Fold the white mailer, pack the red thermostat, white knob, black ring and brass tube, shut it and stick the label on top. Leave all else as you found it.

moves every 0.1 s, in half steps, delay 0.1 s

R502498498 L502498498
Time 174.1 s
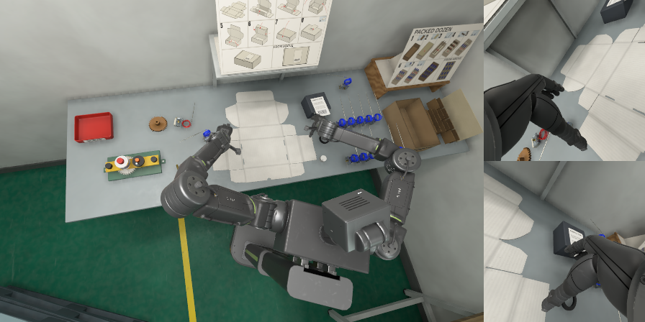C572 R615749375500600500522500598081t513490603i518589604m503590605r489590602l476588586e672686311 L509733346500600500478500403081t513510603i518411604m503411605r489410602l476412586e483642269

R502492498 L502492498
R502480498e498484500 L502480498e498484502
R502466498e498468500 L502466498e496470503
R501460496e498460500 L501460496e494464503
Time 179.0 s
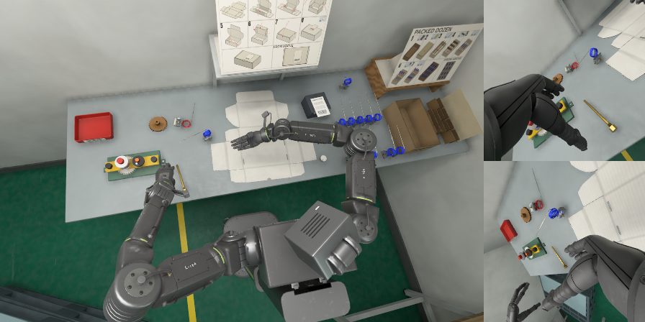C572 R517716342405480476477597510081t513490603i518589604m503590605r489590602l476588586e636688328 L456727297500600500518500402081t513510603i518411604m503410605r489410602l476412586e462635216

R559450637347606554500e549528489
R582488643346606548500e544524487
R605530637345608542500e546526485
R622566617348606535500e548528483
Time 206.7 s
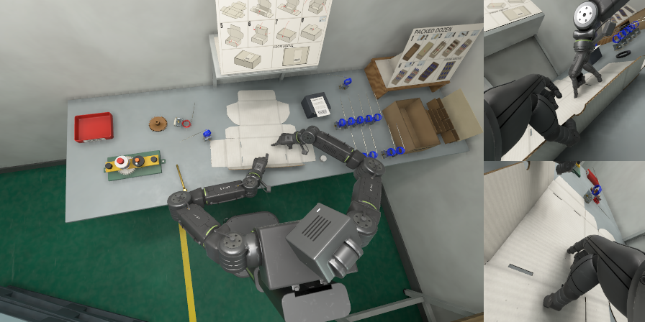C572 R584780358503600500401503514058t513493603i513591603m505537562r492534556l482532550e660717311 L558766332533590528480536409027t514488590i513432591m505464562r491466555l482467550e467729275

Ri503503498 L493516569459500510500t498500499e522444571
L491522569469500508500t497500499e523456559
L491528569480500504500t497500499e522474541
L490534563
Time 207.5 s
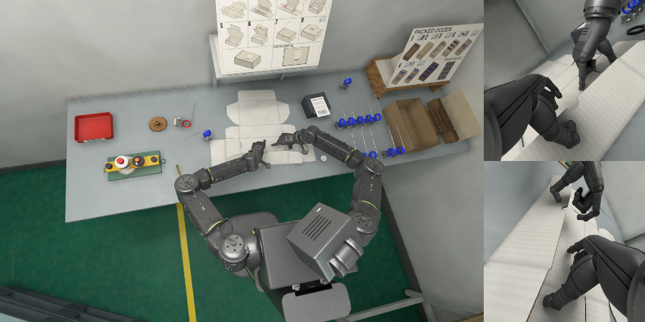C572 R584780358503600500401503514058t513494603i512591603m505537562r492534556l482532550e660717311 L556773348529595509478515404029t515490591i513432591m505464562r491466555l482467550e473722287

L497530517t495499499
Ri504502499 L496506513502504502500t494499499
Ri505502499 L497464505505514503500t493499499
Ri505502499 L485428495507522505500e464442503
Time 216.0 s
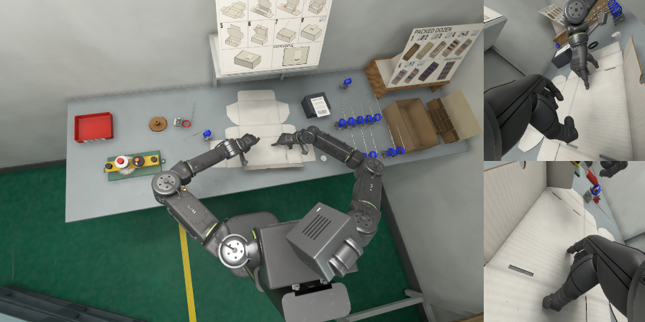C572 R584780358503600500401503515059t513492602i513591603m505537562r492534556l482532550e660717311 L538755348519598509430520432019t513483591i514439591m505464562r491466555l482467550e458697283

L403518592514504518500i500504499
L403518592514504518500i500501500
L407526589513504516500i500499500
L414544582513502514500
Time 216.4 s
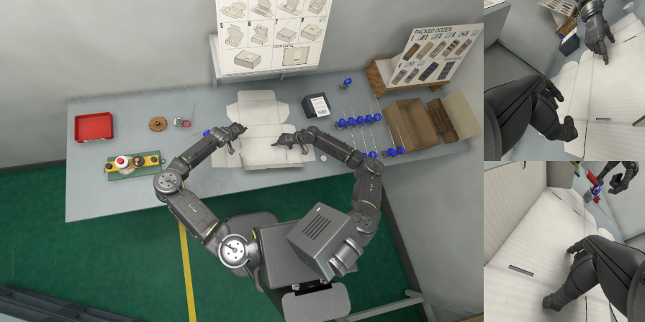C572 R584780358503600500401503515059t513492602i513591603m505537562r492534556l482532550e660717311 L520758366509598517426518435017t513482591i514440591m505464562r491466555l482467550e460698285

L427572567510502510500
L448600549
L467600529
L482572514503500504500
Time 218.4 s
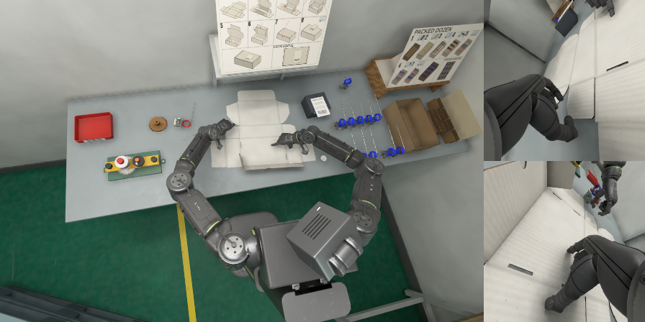C572 R584780358502600500401502514059t510492602i513591603m505537562r492534556l482532550e660717311 L509776376504597522424518437018t513482591i514439591m505464562r491466555l482467550e467712287

Rt505501501
Ri502501499
Rt506501500i502501499
Ri502501499
Rt507501500i502501499
Rt507501501i502501499
Rt508501501 L500504500
L498516498500498500500
Ri501501499 L497528496e507512503
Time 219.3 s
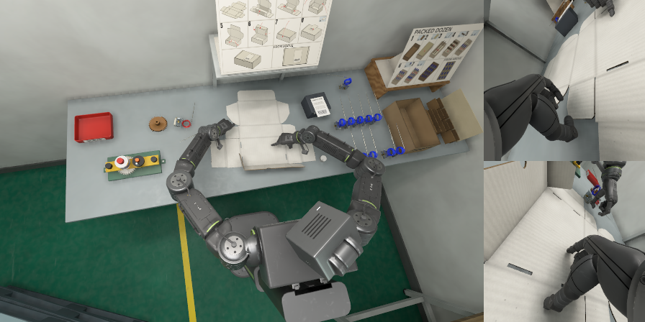C572 R584780359502600500401502513059t512492602i513591603m505537562r492534556l482532550e660717311 L509776376504597522425518437018t513482591i514439591m505464562r491466555l482467550e468712287

Rt507501500i501501499 L497538496e511518502
Ri501501499 L500538498
Ri501501499
Ri501501499 L500512500
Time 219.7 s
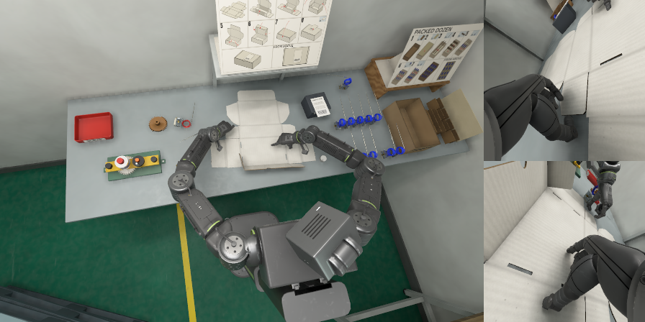C572 R584780359502600500401502513059t513492602i513591603m505537562r492534556l482532550e660718311 L509782375504597522425518436018t513482590i514439591m505464562r491466555l482467550e469715287

Ri501501499
Ri501501499
Rt505501500 Lt501501501
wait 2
Rt504501500
hold
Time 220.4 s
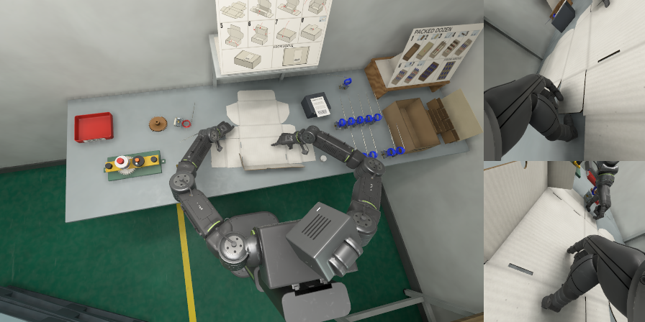C572 R584780358502600500401502513060t514491602i513591603m505537562r492534556l482532550e660718311 L508782375504597522425517436018t513481590i514439591m505464562r491466555l482467550e469715287

Rt503501501 L508504500t501502502
L521504502
Rt503502501 L527504501
Ri502501499 L523506502
Rt503502500i502501499 L515504501t503500501
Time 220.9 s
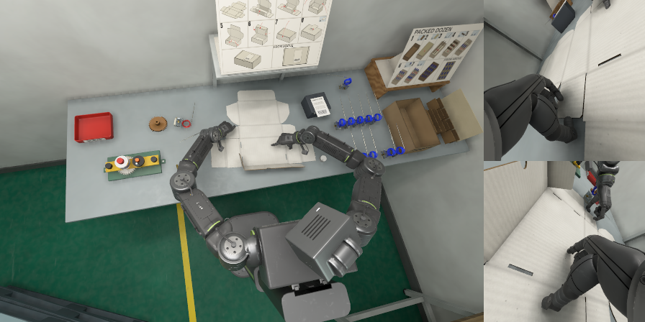C572 R584780358502600500401502513060t514491603i512591603m505537562r492534556l482532550e660718311 L511782376504598522425517436020t511484591i514439591m505464562r491466555l482467550e470715288

L511500502
Rt502502500 L508494500t505498500
L506490501t506497500
Ri502501499 L506486499
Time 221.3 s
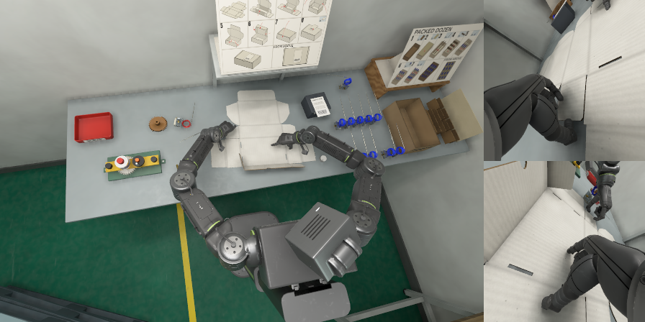C572 R584780358502600500401502514060t514491602i513591603m505537562r492534556l482532550e660718311 L511781376504598522425517436022t511486592i514439591m505464562r491466555l482467550e470714288

Ri502501499 Lt506495498
Ri502501499 Lt506494498
Ri502501499 Lt506493497
Ri502501499
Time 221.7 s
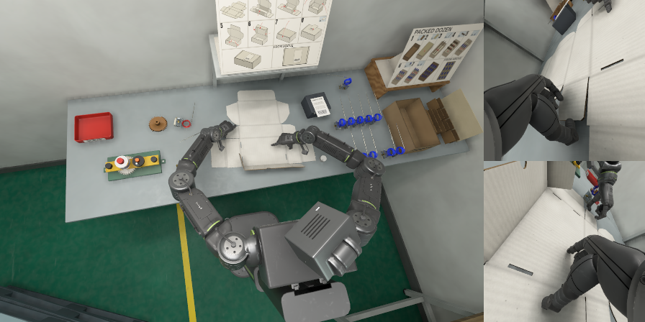C572 R584780358502600500401502514060t514491602i513591603m505537562r492534556l482532550e660718311 L511780376504597522425517436022t513486592i514439591m505464562r491466555l482467550e469713288

Ri502501499 Lt505492497
Ri502501499 Lt505491497
Ri502501499 Lt505491497
Lt505491497
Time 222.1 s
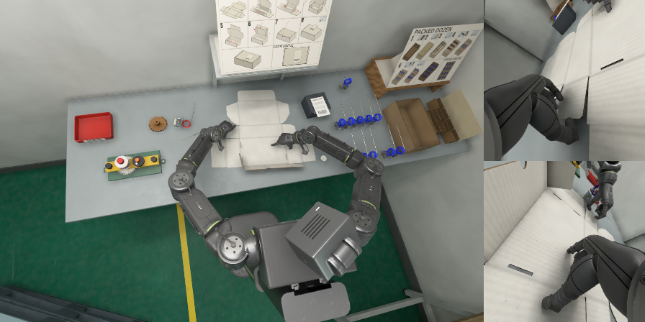C572 R584780358502600500401502514060t514491602i513591603m505537562r492534556l482532550e660718311 L511780376504597522425517436021t514485591i514439591m505464562r491466555l482467550e469713288

Lt505490497
L511490502
L513478502
L519464503
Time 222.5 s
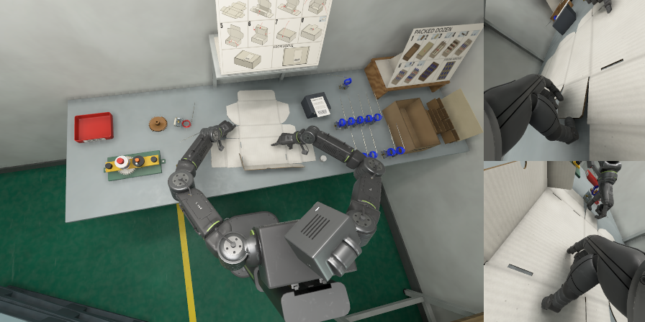C572 R584780358502600500401502514060t514491602i513591603m505537562r492534556l482532550e660718311 L511779376504597522425517436020t514484591i514439591m505464562r491466555l482467550e468713288

L525456503
L533452504t505491498e499462515
Rt501502501i503502499 L544452506e503460518
Ri503502499 L552460506t505492499e510464522
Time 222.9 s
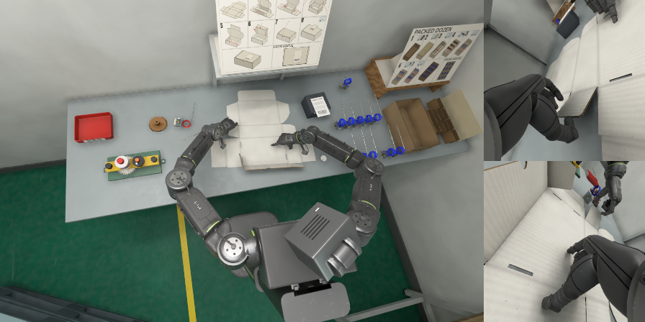C572 R584780358502600500401502514060t514491602i512591603m505537562r492534556l482532550e660717311 L514771376504597522425518436019t514483589i514439591m505464562r491466555l482467550e467707289

Ri503502499 L558470507e517472525
Ri503502499 L558484507e521480525
Ri503502499 L556498508t504495502e525488524
Ri503502499 L551510509t502498503
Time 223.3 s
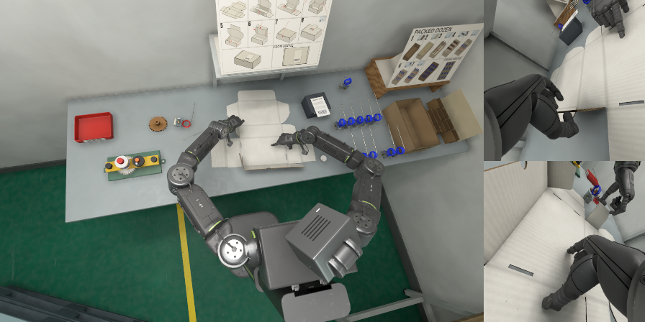C572 R584780358503600500401502514059t513492603i512591603m505537562r492534556l482532550e660717311 L523765377504597522425518436011t517475586i514439591m505464562r491466555l482467550e470702293

L544520508t500502504
L546526507t499505505
L554516508t498505502
L560518505t498504502
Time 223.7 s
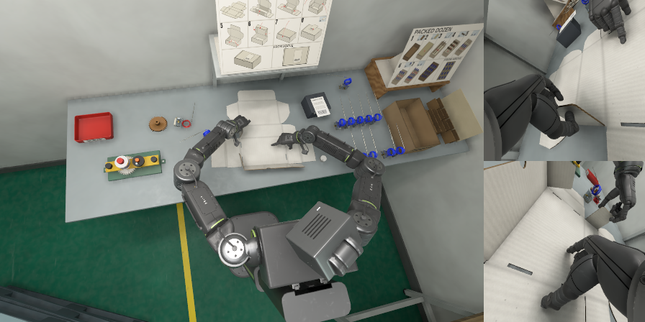C572 R584780359503600500401503514059t515492603i513591603m505537562r492534556l482532550e660717311 L530769378504598522425517436015t517478591i514439591m505464562r491466555l482467550e475703296

L562526506t498504501
L556534506t498503501
L546538506e543518520
L533534504t499501500e533516514
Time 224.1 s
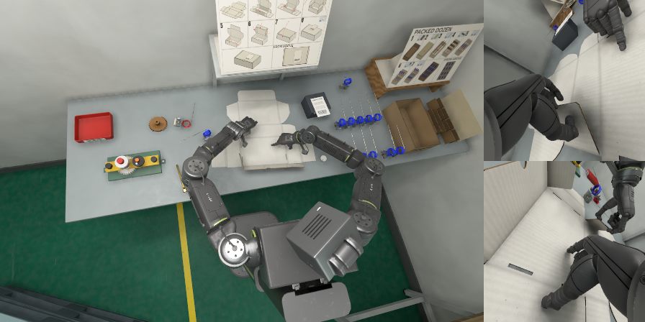C572 R584780358503600500401503514059t514492603i513591603m505537562r492534556l482532550e660717311 L539773379504598522425517436019t514483592i514439591m505464562r491466555l482467550e480704299

Rt500501500 L521528502e524514510
L513518502t500500499
Ri502501499 L504508501
Ri502501499 L502486500t500499499
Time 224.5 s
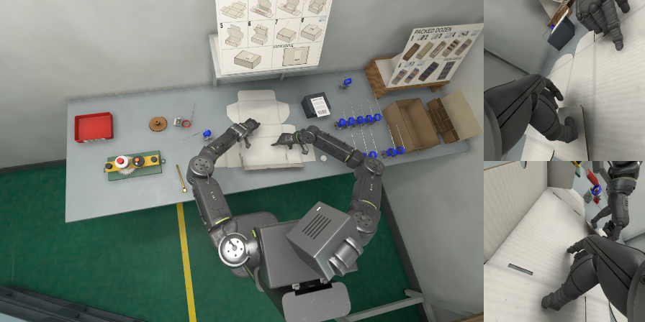C572 R584780358503600500401503514059t514492603i513591603m505537562r492534556l482532550e660717311 L543777379504597522425517436019t513483591i514439591m505464562r491466555l482467550e485707301

Ri502501499 L504462499
L504458499t501499499
L502470500
Rt500502500
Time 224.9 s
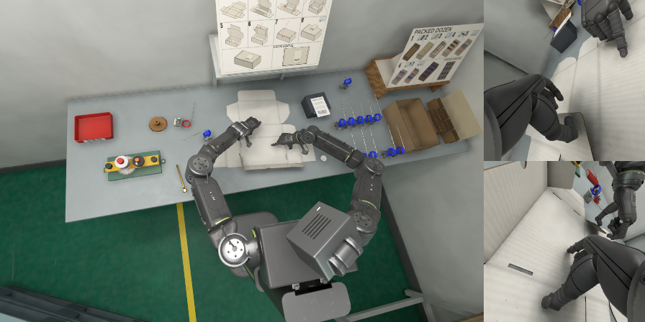C572 R584780358503600500401503514059t514492603i513591603m505537562r492534556l482532550e660717311 L543771379504597522425518436019t514482590i514439591m505464562r491466555l482467550e483703301

Ri502501499 Lt500499500
Rt499502500 Lt500499500
hold
hold
Ri502500499
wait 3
L493458497500502498500t500500501
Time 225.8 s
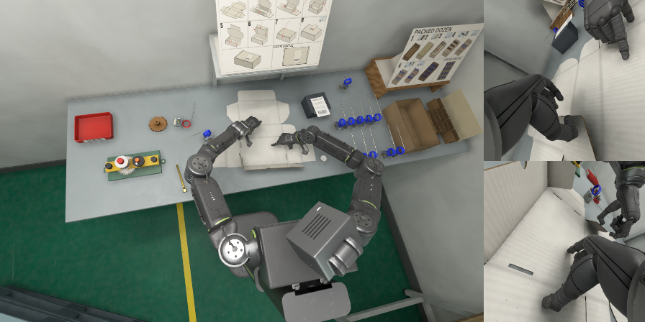C572 R584780358503600500401503514059t514492602i513591603m505537562r492534556l482532550e660717311 L543771379504597522425518436018t514482590i514439591m505464562r491466555l482467550e483703301

L484422491498504498500e465454488
L454418470495512497500e440460473
L423442449491520496500
Rt498502500 L400470434489526494500
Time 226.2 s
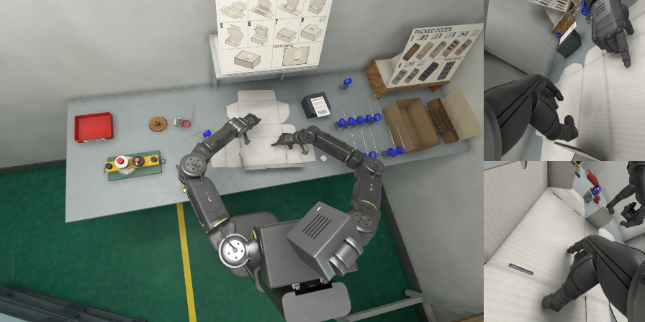C572 R584780358503600500401503514059t514492602i513591603m505537562r492534556l482532550e660717311 L537760375506598520422517440018t514482591i514439591m505464562r491466555l482467550e474697297

L388486426486528492500
L383496422486530492500
Ri502500500 L383504422486532490500
R501518496 L385516422486532490500e449524434
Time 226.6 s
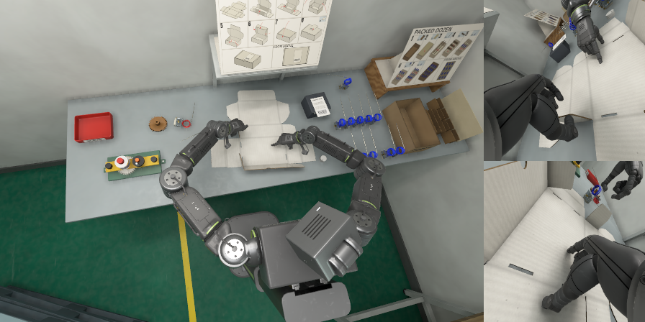C572 R584780358502600500401502514060t514492602i513591603m505537562r492534556l482532550e660717311 L521758365511599512415516450018t514482591i514439591m505464562r491466555l482467550e464700288

L388528424486532490500
L392538423486532492500
Ri502500500 L396550426486530492500
L413576441489524494500
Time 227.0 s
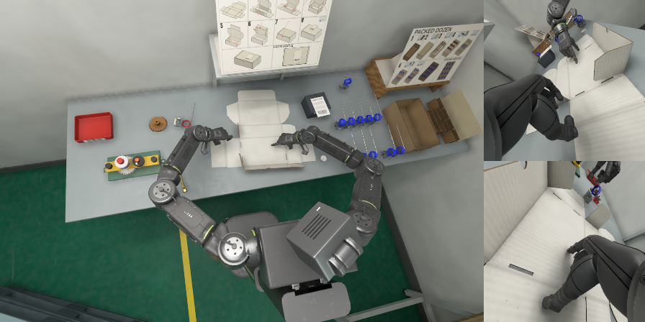C572 R584780358502600500401502514060t514492602i512591603m505537562r492534556l482532550e660717311 L501763350518598501407517466018t514482591i514439591m505464562r491466555l482467550e455706276

L433594460
L459578477496508499500
Ri503500500
L493516497
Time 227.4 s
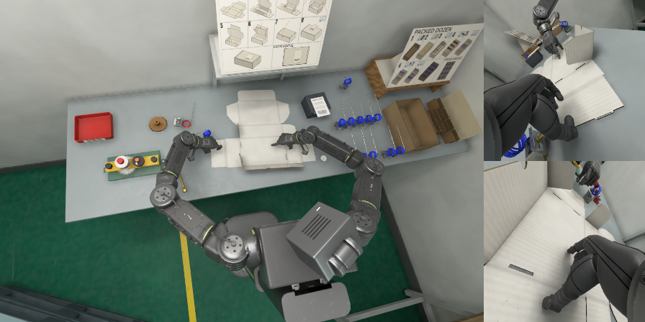C572 R584780358502600500401502514060t513491602i512591603m505537562r492534556l482532550e660717311 L492776345520598497406518472018t514482591i514439591m505464562r491466555l482467550e456712274

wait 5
Ri503500500
hold
hold
hold
Ri504500500
hold
hold
hold
Rt498502501
hold
hold
hold
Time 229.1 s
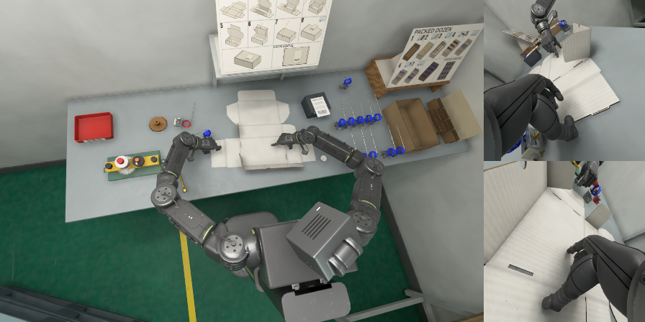C572 R584780358502600500401502514059t513491603i513591603m505537562r492534556l482532550e660717311 L492776345519598497406518472018t514482591i514439591m505464562r491466555l482467550e456712274

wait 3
Rt498502500
hold
hold
L500514500e503498507
L498526500e508504511
L498536500e512512512
L500538500e514518510
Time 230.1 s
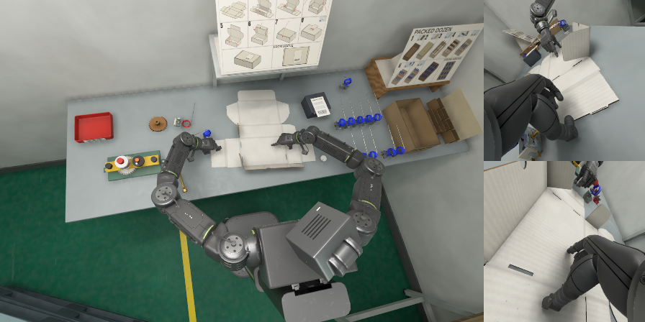C572 R584780358502600500401502514059t513491603i513591603m505537562r492534556l482532550e660717311 L492778345519598497406518472018t514482591i514439591m505464562r491466555l482467550e457712275

L502530500e511516506
Rt497502500i503501499
Ri503501499
Ri503501499 Lt500501500
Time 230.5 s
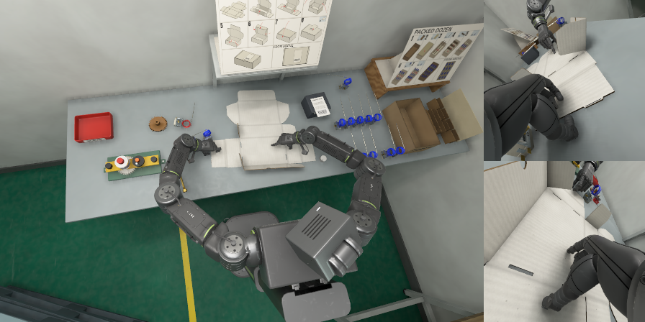C572 R584780358502600500401502514059t513492603i513591603m505537562r492534556l482532550e660717311 L492782345519598497406518472018t514481590i514439591m505464562r491466555l482467550e458714276

Ri504500500
Lt500501501
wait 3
L515504503
L527504503t499502502
L527504503
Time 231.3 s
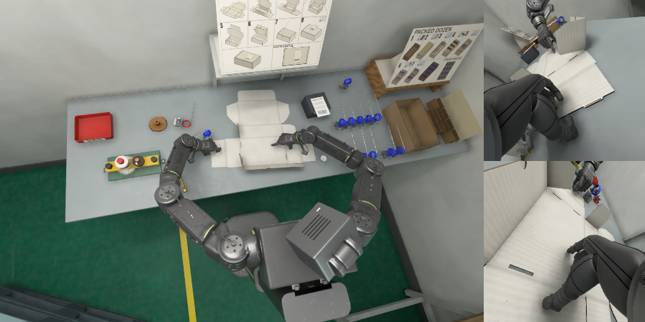C572 R584780358503600500401502514059t513492602i513591603m505537562r492534556l482532550e660717311 L492782345519598497406517472018t514482590i514439591m505464562r491466555l482467550e458714276

hold
Ri504501499 L513502502
Ri504501499 L508498500t501499501
L508492500t501498501
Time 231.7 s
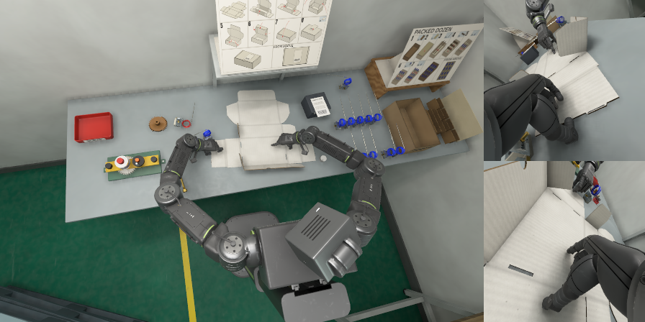C572 R584780358502600500401502514060t513491602i513591603m505537562r492534556l482532550e660718311 L494782345518598497405517472021t513485591i514439591m505464562r491466555l482467550e459714276

L506486501t501497500
Lt501496499
Lt502494498
hold
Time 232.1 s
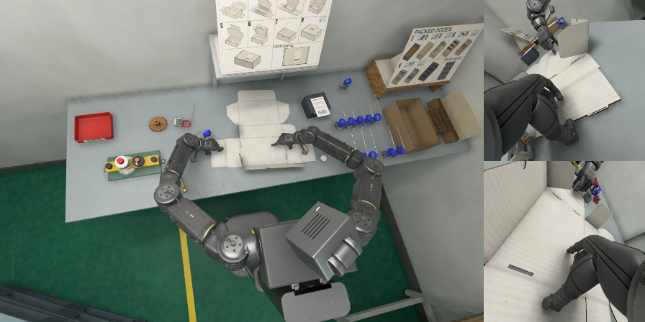C572 R584780358502600500401502514060t513491602i513591603m505537562r492534556l482532550e660718311 L495780346519598497405517472022t513486592i514439591m505464562r491466555l482467550e458713276

Lt502493498
Lt502492498
hold
Ri503501499 Lt502491497
